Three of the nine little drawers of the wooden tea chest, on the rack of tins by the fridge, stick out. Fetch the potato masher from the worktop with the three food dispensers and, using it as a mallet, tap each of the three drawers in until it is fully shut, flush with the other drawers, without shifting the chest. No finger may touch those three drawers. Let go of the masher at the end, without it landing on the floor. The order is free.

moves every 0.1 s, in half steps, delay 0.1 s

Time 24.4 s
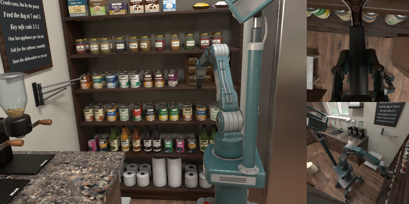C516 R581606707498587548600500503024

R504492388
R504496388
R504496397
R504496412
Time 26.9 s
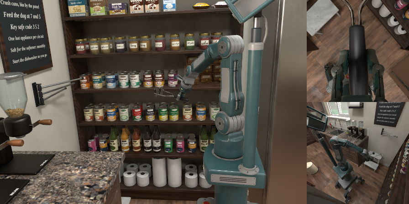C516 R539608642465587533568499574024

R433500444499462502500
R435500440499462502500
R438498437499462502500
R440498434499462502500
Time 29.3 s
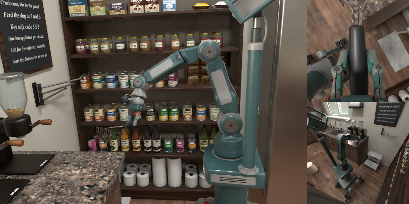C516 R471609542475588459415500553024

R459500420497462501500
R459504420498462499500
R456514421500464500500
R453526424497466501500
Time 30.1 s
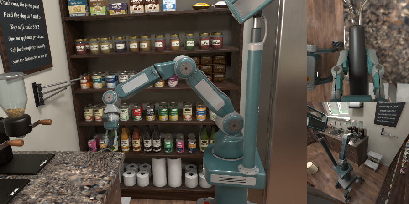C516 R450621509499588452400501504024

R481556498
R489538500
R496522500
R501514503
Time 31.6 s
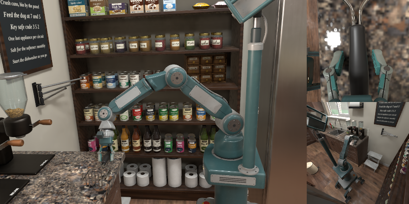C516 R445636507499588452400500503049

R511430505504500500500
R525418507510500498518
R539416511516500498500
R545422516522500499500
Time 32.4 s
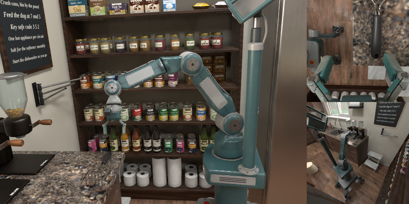C516 R457607511499596471400500504070

R512482503
R505492502
hold
hold
hold
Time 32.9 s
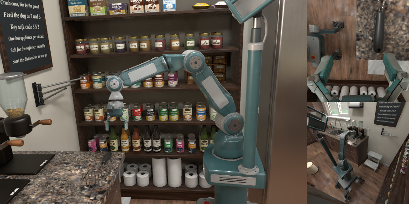C516 R459604512499597474400500503070

hold
R504496502
R505496502
hold
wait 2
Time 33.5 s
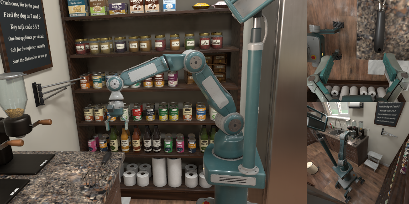C516 R459604512499597474400500503070

hold
hold
hold
hold
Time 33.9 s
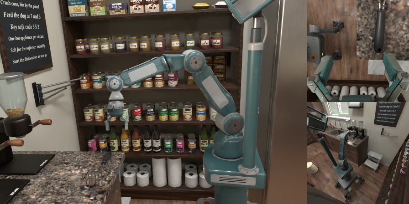C516 R459604512499597474400500503070

hold
hold
hold
hold
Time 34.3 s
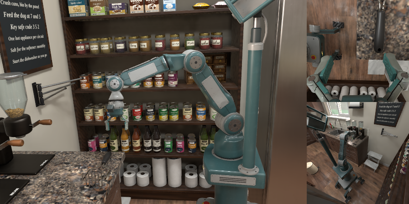C516 R459604512499597474400500503070

done
